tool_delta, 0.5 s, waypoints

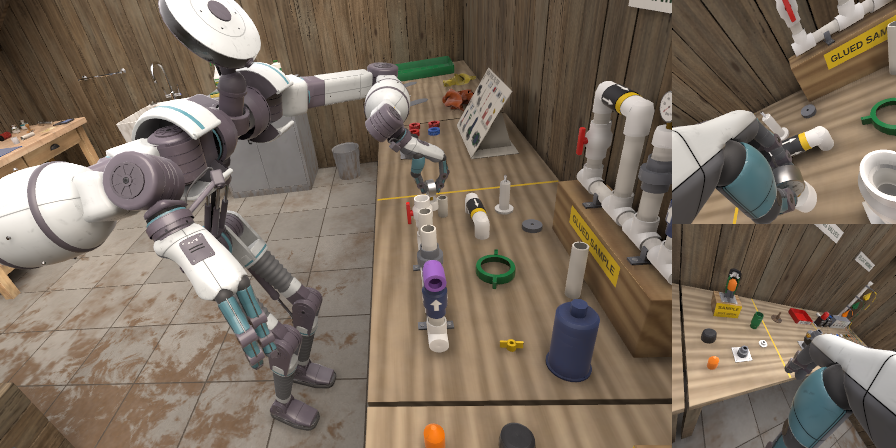R -221 419 438, 1 100 0, 61 -1 -79, 119, tips 21 -14 152, 30 130 154, 6 130 155. L 190 596 1112, 0 100 0, -99 0 -13, 17, tips 21 -37 153, 34 -74 155, 9 -75 154. Base. Camera 757, -9 52 85, 98 18 0

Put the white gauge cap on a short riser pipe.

R501500500t500500500i500500500m500500500 L550506390500499506486t501485496i499508497m499507497 B500500500
